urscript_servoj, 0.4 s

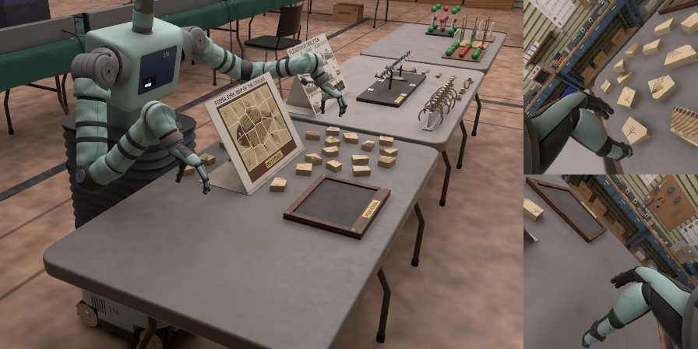R joints 20 26 9 133 68 -130 65, 451 -300 106, 0 0 -100, 100 -9 0, 81, tips 13 -10 103, 18 89 104, 3 90 105. L joints 24 56 9 87 76 -83 27, 549 502 87, 1 0 -100, -100 -6 -1, 57, tips 12 -5 105, 18 -74 106, 3 -74 105. Torso joints 183. Base. Camera 1209 -1375 771, -41 80 -44, 89 46 2
servoj([0.3404, 0.4498, 0.1547, 2.3165, 1.1841, -2.2712, 1.1416]) # right
rq_move(0) # right
set_thumb([0.013, -0.010, 0.103]) # right
set_index([0.018, 0.089, 0.104]) # right
set_middle([0.003, 0.090, 0.105]) # right
servoj([0.4216, 0.9823, 0.1537, 1.5267, 1.3261, -1.4446, 0.4719]) # left
rq_move(76) # left
set_thumb([0.012, -0.005, 0.105]) # left
set_index([0.018, -0.074, 0.106]) # left
set_middle([0.003, -0.074, 0.105]) # left
set_torso([0.183])
set_base([0.000, 0.000, 0.0000])

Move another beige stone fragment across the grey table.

servoj([0.3403, 0.4495, 0.1539, 2.3144, 1.1815, -2.2686, 1.1394]) # right
servoj([0.1512, 1.0108, 0.3064, 1.7378, 1.6758, -1.4764, 0.0788]) # left
set_thumb([0.013, -0.005, 0.105]) # left
set_base([0.000, 0.000, -0.0002])
